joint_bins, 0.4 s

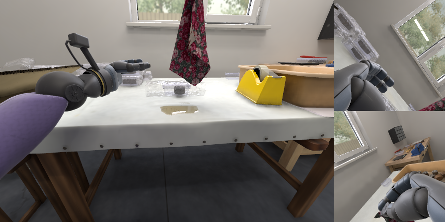R joints 103 11 -59 92 8 -114 139, 694 -110 1101, 88 20 -43, 22 -98 -1, 0, tips 18 38 106, 26 42 108, 7 42 108. L joints 40 8 -25 101 21 -23 93, 666 36 890, 37 -92 12, -93 -37 0, 50, tips 17 -8 106, 26 -73 107, 7 -73 107. Torso joints 167. Head -5 23. Camera 280 -7 909, 92 -7 -40, -8 -100 0

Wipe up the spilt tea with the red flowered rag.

128 128 128 128 128 128 128 0 128 128 128 128 128 128 128 128 128 155 154 95 107 172 153 126 154 128 128 128 128 128 128 128 128 128 128 128 128
